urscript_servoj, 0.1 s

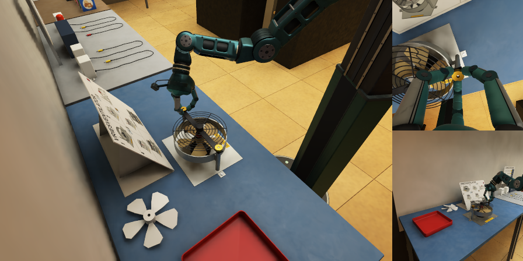R joints 3 32 69 37 -88 111, 583 37 134, 1 -1 -100, -36 -93 1, 20, tips 0 -18 152, 15 9 152, -16 10 151. Torso joints 841. Base. Camera 546 717 717, -1 -69 -72, -100 5 -4
servoj([0.0554, 0.5662, 1.2096, 0.6487, -1.5285, 1.9319])
rq_move(221)
set_thumb([0.000, -0.018, 0.152])
set_index([0.015, 0.009, 0.152])
set_middle([-0.016, 0.010, 0.151])
set_torso([0.841])
set_base([0.000, 0.000, 0.0000])

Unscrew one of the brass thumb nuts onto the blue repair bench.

servoj([0.0646, 0.7159, 0.9259, 0.6898, -1.7647, 1.4421])
rq_move(247)
set_thumb([0.000, -0.008, 0.148])
set_index([0.000, 0.001, 0.144])
set_middle([-0.006, 0.004, 0.146])
set_base([0.000, 0.000, -0.0004])
